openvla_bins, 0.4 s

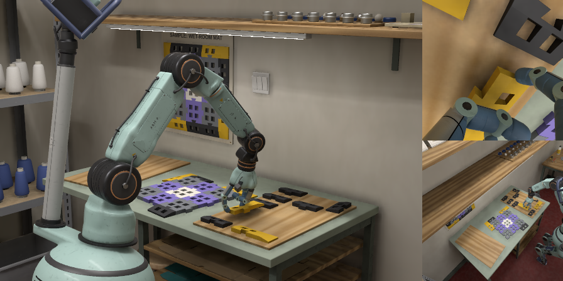R 93 228 2096, -14 92 36, -68 -35 64, 54, tips 0 29 103, 34 18 147, -34 17 148. Base. Camera 749, 0 -97 -23

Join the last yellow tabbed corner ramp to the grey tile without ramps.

83 106 152 128 83 117 69 128 128 128 128 128 128 128 128 128 128 128 128
